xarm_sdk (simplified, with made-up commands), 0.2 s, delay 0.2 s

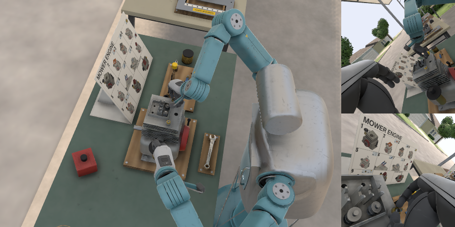R 476 -136 1002, 2 -4 -100, 52 -85 4, 5, tips 18 32 106, 18 60 109, 7 44 63. L 479 212 1127, 13 -32 -94, -35 87 -34, 82, tips 15 2 125, 21 -96 126, 4 -96 125. Base. Camera 459 779 2169, 1 -59 -81, -99 -14 9
right.set_servo_cartesian([475.8, -136.0, 1001.9, 177.5, -0.1, 31.2])
right.set_gripper_position(41)
right.move_thumb(17.7, 32.2, 106.5)
right.move_index(18.1, 59.6, 109.1)
right.move_middle(6.5, 44.2, 63.2)
left.set_servo_cartesian([479.4, 211.7, 1127.2, -159.9, 0.0, -158.2])
left.set_gripper_position(730)
left.move_thumb(15.0, 1.8, 124.6)
left.move_index(20.7, -95.6, 125.7)
left.move_middle(4.1, -95.7, 125.5)
base.move(0.0, 0.0, 0.0)

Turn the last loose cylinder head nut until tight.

right.set_servo_cartesian([477.0, -136.0, 1001.3, 177.5, 0.0, 73.7])
right.set_gripper_position(96)
right.move_thumb(17.6, 29.2, 106.7)
right.move_index(17.1, 65.1, 107.7)
right.move_middle(6.6, 44.2, 69.2)
left.set_servo_cartesian([479.1, 211.2, 1127.5, -160.0, 0.1, -158.1])
left.move_thumb(15.0, 2.2, 124.8)
left.move_index(20.7, -95.8, 125.7)
left.move_middle(4.1, -96.2, 125.5)
